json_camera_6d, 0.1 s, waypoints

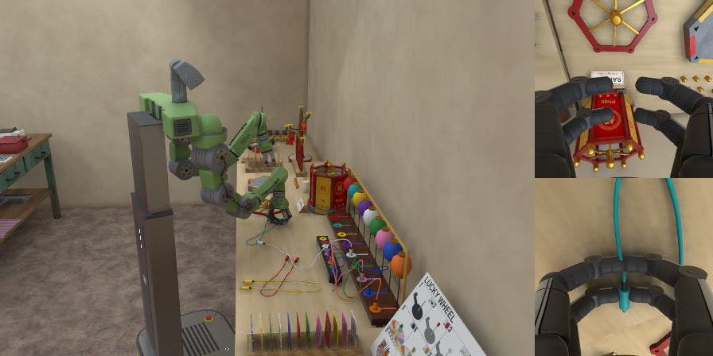R 55 226 2345, 0 94 35, -90 -15 41, 0, tips 19 -4 128, 18 5 129, -18 11 128, -18 -11 128. L 18 -73 2478, 25 84 48, -12 -46 88, 21, tips 19 18 131, 18 -18 131, -18 -19 131, -18 19 131. Base. Camera 1019, 0 -94 -34
{"right": {"position": [0.055, 0.226, 2.345], "rotation": [-0.433, 0.311, -0.846, -0.902, -0.151, 0.405], "gripper": 0.000, "thumb": [0.019, -0.004, 0.128], "index": [0.018, 0.005, 0.129], "middle": [-0.018, 0.011, 0.128], "ring": [-0.018, -0.011, 0.128]}, "left": {"position": [0.018, -0.073, 2.478], "rotation": [-0.960, 0.279, 0.016, -0.120, -0.464, 0.878], "gripper": 0.021, "thumb": [0.019, 0.018, 0.131], "index": [0.018, -0.018, 0.131], "middle": [-0.018, -0.019, 0.131], "ring": [-0.018, 0.019, 0.131]}, "base": [0.000, 0.000, 0.000]}

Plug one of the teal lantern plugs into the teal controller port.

{"right": {"position": [0.055, 0.210, 2.340], "rotation": [-0.434, 0.310, -0.846, -0.901, -0.152, 0.406], "gripper": 0.000, "thumb": [0.019, 0.015, 0.113], "index": [0.018, -0.026, 0.100], "middle": [-0.018, -0.020, 0.103], "ring": [-0.018, 0.020, 0.103]}, "left": {"position": [0.018, -0.073, 2.478], "rotation": [-0.963, 0.270, 0.009, -0.120, -0.457, 0.881], "gripper": 0.021, "thumb": [0.019, 0.018, 0.131], "index": [0.018, -0.019, 0.131], "middle": [-0.018, -0.020, 0.131], "ring": [-0.018, 0.019, 0.131]}, "base": [0.000, 0.000, 0.001]}
